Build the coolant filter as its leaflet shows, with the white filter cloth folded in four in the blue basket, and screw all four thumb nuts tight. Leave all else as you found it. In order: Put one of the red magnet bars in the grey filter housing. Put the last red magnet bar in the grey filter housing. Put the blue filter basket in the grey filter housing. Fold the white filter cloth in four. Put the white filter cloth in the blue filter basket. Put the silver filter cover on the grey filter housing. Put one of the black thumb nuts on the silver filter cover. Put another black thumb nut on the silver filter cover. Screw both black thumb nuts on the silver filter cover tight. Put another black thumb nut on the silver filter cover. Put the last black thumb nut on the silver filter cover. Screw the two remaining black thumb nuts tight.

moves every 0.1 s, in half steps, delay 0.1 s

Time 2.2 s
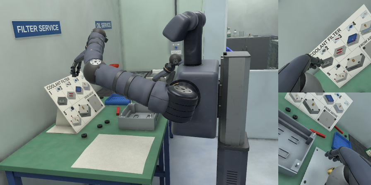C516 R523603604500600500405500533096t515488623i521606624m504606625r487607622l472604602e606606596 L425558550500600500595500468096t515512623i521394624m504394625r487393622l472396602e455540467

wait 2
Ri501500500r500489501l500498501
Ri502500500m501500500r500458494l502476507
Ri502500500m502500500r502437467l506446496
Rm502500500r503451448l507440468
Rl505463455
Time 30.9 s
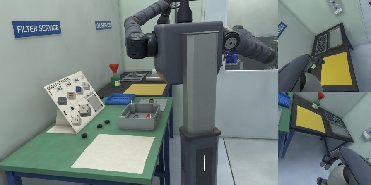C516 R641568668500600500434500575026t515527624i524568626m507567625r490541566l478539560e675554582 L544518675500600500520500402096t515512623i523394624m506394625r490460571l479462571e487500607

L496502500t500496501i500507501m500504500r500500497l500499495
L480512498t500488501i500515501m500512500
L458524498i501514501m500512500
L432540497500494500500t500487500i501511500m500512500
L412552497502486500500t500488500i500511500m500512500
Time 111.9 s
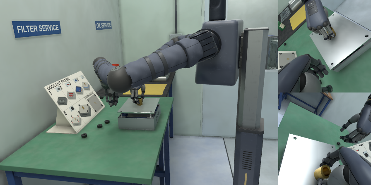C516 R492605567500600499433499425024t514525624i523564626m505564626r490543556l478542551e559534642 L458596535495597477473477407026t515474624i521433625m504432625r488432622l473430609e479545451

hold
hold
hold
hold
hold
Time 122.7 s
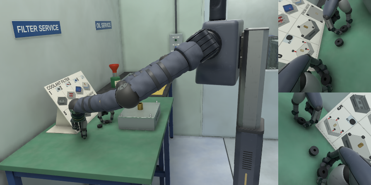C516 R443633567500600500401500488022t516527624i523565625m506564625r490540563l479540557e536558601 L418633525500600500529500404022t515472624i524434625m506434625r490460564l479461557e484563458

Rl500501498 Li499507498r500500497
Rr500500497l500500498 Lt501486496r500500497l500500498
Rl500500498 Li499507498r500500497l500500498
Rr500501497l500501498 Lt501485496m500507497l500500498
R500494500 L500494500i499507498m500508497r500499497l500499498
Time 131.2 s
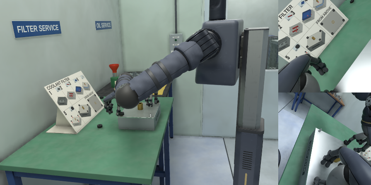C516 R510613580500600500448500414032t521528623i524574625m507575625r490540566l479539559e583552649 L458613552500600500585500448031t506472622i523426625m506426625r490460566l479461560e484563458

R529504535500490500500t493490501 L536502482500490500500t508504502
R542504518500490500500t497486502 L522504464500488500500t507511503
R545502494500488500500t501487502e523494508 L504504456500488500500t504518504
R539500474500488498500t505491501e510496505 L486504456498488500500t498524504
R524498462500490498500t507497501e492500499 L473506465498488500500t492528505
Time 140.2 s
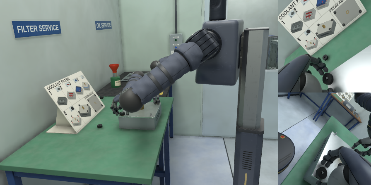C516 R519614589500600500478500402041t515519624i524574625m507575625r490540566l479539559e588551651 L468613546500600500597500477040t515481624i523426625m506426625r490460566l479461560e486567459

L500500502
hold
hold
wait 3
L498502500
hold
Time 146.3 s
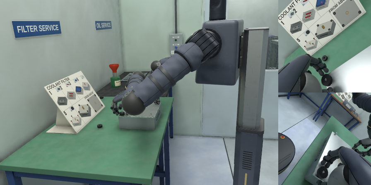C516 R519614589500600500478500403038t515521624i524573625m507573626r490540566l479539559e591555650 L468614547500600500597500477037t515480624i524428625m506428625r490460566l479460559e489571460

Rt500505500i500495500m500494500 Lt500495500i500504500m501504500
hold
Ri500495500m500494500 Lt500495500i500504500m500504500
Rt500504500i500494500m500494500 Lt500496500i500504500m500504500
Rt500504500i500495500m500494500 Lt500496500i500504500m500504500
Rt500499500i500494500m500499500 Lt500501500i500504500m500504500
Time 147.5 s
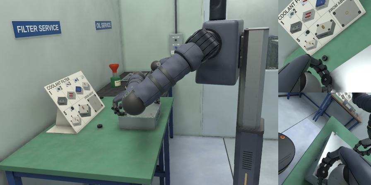C516 R519614589500600500478500403021t514528624i524564626m506564625r490540563l479539557e591555650 L468614547500600500597500477022t514472624i524435625m506435624r490460563l479460557e489571460

R500500502502580500500i497485495m499484493r500500497l500500498 L498498500500578500500r500500497l501499498
R500500502500590500500t507529489r500500497l500500498e554508503 L500500502500588500500m500511496r500500497l501499498
R500502502498590500500t511529490l500500498e556544486 L502500504500590500500t497472489i498515495l500499498
R500502502500590500500t515529489r500501498l500501498 L504500504500592498500t492473489m500508496r500499497l500500498
R500500504502580500500 L506498505502580498500
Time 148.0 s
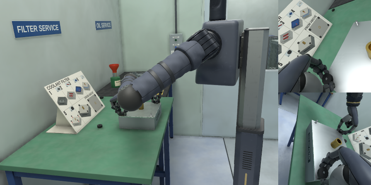C516 R519614589501600500424501435019t505529623i524562625m506563625r491540558l479540553e602558650 L467614546500600499564499424019t525470624i523434625m505439624r491460559l479459554e486560447

R497500506502548502500t519529489m499483493l500501499 L506498505502546500500t487475490i499517495m501507497l500499498
Ri497486495m500486494r499501499l500501499 L508498505502516500500t485475490r499499499
Rt519529489 Lt482475490m501505498
hold
Rt512518495i498491497m499492497 Lt492484495i500510497m501504498
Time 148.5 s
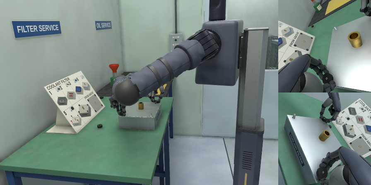C516 R519614590500600500406500467017t506530623i524563625m506561625r490541557l478541551e605563648 L467614546499600500534500406018t527469623i522433625m505440623r490459557l478458551e485555445

Rt502503500i500498500m499499500 Lt499497500i500502500m500501500
Rt500499500i500501500m500501500 Lt501501500i500499500m500499500
Rt500498500i500503500m500502500 Lt500502500i500497500m500497500
Rt501497500i499504500m500503500 Lt499503500i500496500m500496500
Rt503494500i500506500m500507500r500500502l500499501 Lt497507500i500494500m500493500r500501502l500501501
Rt506493501i499509500m500510500r501498503 Lt493507501i500497500m501491501r501502503l500500503
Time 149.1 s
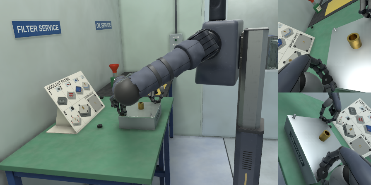C516 R519614589500600500406500467024t505527623i525566625m506565625r490541556l478541551e605564648 L467613547500600500533500406024t528472624i523430625m504436624r490459556l478458551e484555445

Rt507495501i499509500m500509500r500499506l501498505 Lt491505501i501499500m502492501r500501506l500502505
Rt506498501i499505500m500503500r500499504l501499504 Lt492502501m502496501r500500504l500501503
Rt504500501r500500503 Lt494501500r500500503l501502504
R500500502500488500500r500500502l500500502 L500500500500488500500r500500502
R500502500500454498500i500499500r500500502 L500502500498454500500r500500502l501501503
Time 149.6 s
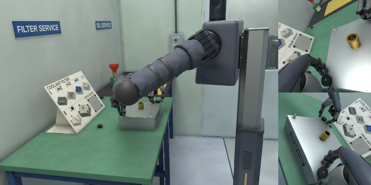C516 R519614589500600500406500467039t513520624i523575625m506574625r490540562l479539556e605564648 L468614547500600500533500405037t517479625i524427625m506427625r490460562l478460556e484555445

R500500500500426500500t501500500r500500502l500500502 L500500500500426500500t499500500r500500502
R500500502500414500500r500500502l500500502e473474511 L500500502500414500500r500500502
R500500502498412500500i501499500 L498500502500410500500
R500502500498410500500i501499500 L498500502500408502500e506544563
R500500500498416500500l501500501 L500498500500416502500
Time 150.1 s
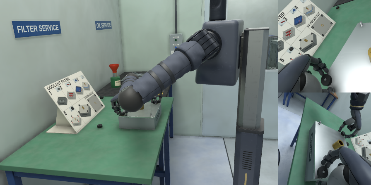C516 R519614590500600501442501419038t515521625i523574625m506573625r490540565l478539559e599558650 L468614547501600500581499441037t515479625i524427625m507427625r490460565l479461559e487565451

R500500500500448500500i500498500 L500498500500448502500
hold
R500500498500498500500i500499500 L500500498498496500500
hold
R500500500
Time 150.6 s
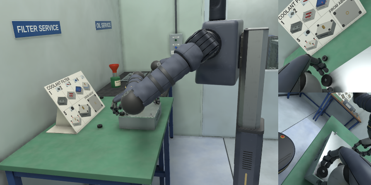C516 R519614590500600500478500403037t515521625i524572625m506573625r490540566l479539560e591558649 L468614547500600500597500478037t515479625i524427625m507427625r490460566l479461559e488570460

hold
Rt500506500i500495500m500495500 Lt500495500i500505500m500505500
hold
Rt500506500i500495500m500495500 Lt500495500i500505500m500505500
Rt500505500i500495500m500495500 Lt500495500i500505500m500505500
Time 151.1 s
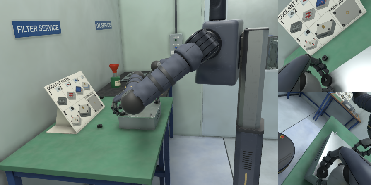C516 R519614590500600500477500403029t515525625i524569625m506569625r490540566l479539560e591558649 L468614547500600500597500478030t515476625i524431625m507430625r490460566l479461559e488570460

Rt500501500i500495500m500495500 Lt500495500i500505500m500505500
Ri499500500m500495500 Lt499500500i500506500m500502500
Rt501507498i499497499m500498499 Lt500494498i500503499m500503499
Rt502519495i498492498m500494497r500501498l500500498 Lt501482495i499507498m499508497r500499498l500499498
Rt503529490i498486496m500489495r500500497 Lt503472490i498512495m499513494r500500497l500500497
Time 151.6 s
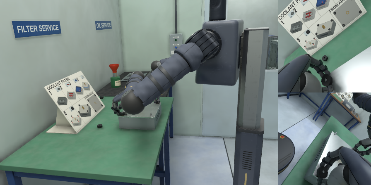C516 R519614590500600500477500403023t515527625i524566625m506565625r490540565l479539559e591558649 L468614547500600500597500478023t515473624i524435626m506435625r490460565l479461559e488570460

Rt503531488i498484495m499487494r500500497l500500497 Lt503470489i498514495m499514494l501500497
R500500500500516500500m499486494r500500497 L500500500500518500500t503470489i498515495m500514494r500500497l501500497
R500500500502552500500i498484495r500500497l501501498 L500500500500552500500r500500497
R500500500502580500500r500500497l501501498 L500498500500580500500r500500497l500500498e490456437
R500500498500590500500t507529489r500500497l500501498e554508503 L502500502500592500500t499470488i497515495r500500497l500500498
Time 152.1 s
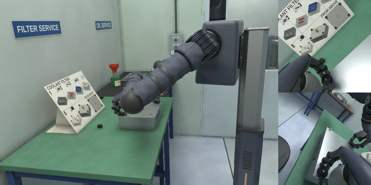C516 R519614590500600501455501411020t511530624i525565625m506564625r490540561l479540556e595558650 L467614547500600499589500455021t520472624i525435625m506436625r491460561l479461555e487568456

R500502500500592500500e549530489 L502500502500594500500
R500502500500594500500t515529489m500486494r500501497l500500498 L502500500500594498500t492472489r499499498l500499498
R498500502500578500500t519529489l500501498 L502500500502576498500
R498500504502544500500 L500498498502540500500t486475490
Rt520528489i496486495r499501499l500501498 Lt485476490m500514494r500499499l500499499
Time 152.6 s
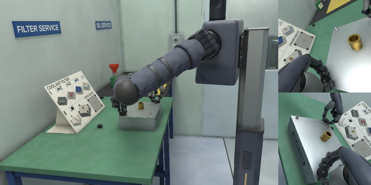C516 R519614590500600499406500465016t505532623i526563625m506563624r491541557l479541552e606564647 L468614548500600499535500406014t526467623i523439625m506436625r490460558l479460552e484555446

L494498495t493476490m500513495
Rt522528489i496485494r499502499
Rt512516496i497492497m499493497r500501500 L494498495500500500500t495478492i499509497m500512495r500499500
Rt501502500i500499500m500499500r500499500l500500501 Lt493491497i499502499m500504498r500500503l500500502
Rt500499500i500501500m500501500 Lt491507501i500492501m500495500r500501504l500501503
Rt501498500i500502500m500503500r500499500 Lt491514502i500489501m500491501r500501508l501502507
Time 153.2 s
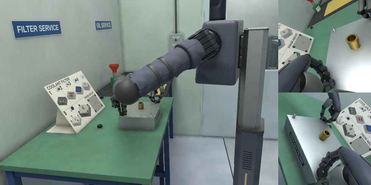C516 R519614590500600500406500467018t504531623i525564625m506563625r490542556l478542551e606565647 L468614548500600500532500405013t528466623i524439625m506436625r490459558l478459552e484555445

Rt502497500i500504500m500503500 Lt490515501i501489500m501492500l500501504
R500500500t504492500i500507500m500507500r500500502l500500501 Lt489511500i500494500l500500503
Rt508490501i500509500m500508500l501498503 Lt494503500i500499500m500499500r500500502l500500502
Rt508493501i499509500m500505500r500499505l501497504 Lt498499500
Rt506498501i498506500l501498505 Lt501497500
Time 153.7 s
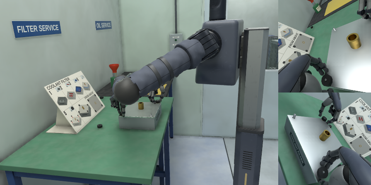C516 R519614589501600500406501467034t508523623i526571625m506571625r490541558l478541553e605565647 L468614547500600500533500405040t514482624i524426625m507427625r490460566l478461558e484554445

Ri498501500l500500503
Rt502501500i499498500r500500502l500500503
Rr500500502
Rt501500500i500498500r500500502
Rr500500502l501500501
Rr500500502
hold
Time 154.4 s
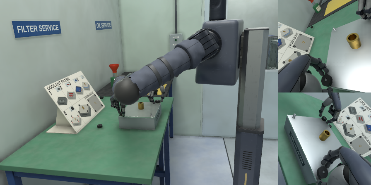C516 R519614590500600500405501467038t515521624i523574625m506573625r490540565l479539559e605565647 L468614547500600500533500406037t515479624i524427625m506427625r490460566l478461559e484555445

hold
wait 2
R500484498 L500486500t500502500i500498500m500499500
R504466502 L496472500
R513448525i500499500 L478458504500490500500
R525440549 L453458507500482500500
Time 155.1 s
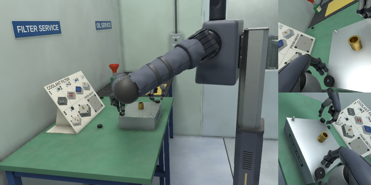C516 R520609590500600500405501467038t515521624i523574625m506573625r490540566l479539559e605564647 L467610547500600500533500406040t514481624i524426625m506426625r490460566l478461559e484553445

R537444572 L431478511500476500500
R546456585 L414506511500476500500
R547464591 L412532511500478500500
R545468591 L418550512500482500500e492514539
R539476574 L428564513500484502500e496520544
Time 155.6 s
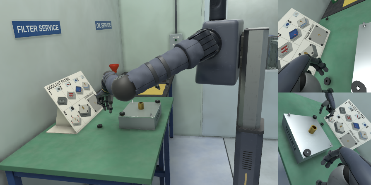C516 R530597611500600501405500467037t515521624i523573625m506573625r490540566l479539559e622545653 L447610550501600500552499414040t514481624i524425625m506426625r490460566l478461559e481553451

R529484555 L436570514500486502500e500526544
R515494530500500500500 L453562511500490502500e502524538
L469550507500492502500
R500500500 L485528505
hold
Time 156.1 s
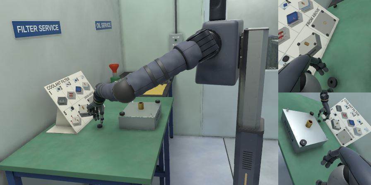C516 R535594621500600500406500467037t515521624i523573625m506573625r490540566l479539559e633534653 L434625553501600499560499420040t514481624i524425625m506426625r490460566l478461559e481559462

hold
hold
L500508498
L500516498502500500500
L500526498
